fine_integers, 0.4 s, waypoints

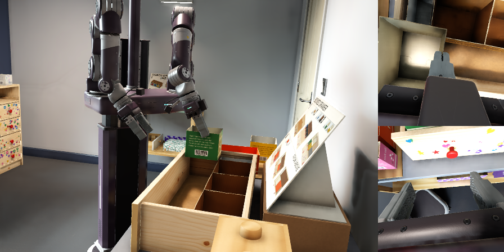R 297 -110 191, 42 49 -76, 75 -66 0, 94. L 470 40 215, 35 32 -88, 68 -73 0, 1. Base. Camera 1432 -692 498, -81 55 -21, 55 83 6
29659,-10956,19093,-24663,-11227,-8996,9400,46965,3975,21508,-26855,-10635,-6749,115,0,0,0

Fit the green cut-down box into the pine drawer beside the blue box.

29651,-10965,19091,-24670,-11234,-8993,9400,47038,4017,16504,-26855,-10640,-6731,50,-11,25,-1
